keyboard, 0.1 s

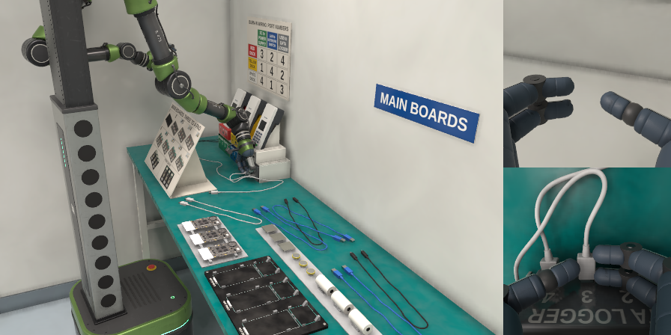R -20 737 1742, 4 100 -1, -46 3 89, 11, tips 0 -15 129, 12 13 131, -12 13 131. L -342 294 2093, 82 -19 54, 16 98 11, 23, tips 0 20 130, 12 -20 130, -12 -19 130. Base. Camera 1557, 0 38 93, 100 0 0

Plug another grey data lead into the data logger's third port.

R> f2 s1 i1 l1 z4 thumb 0 -1 0 index 0 2 0 middle 0 2 0 L> x1
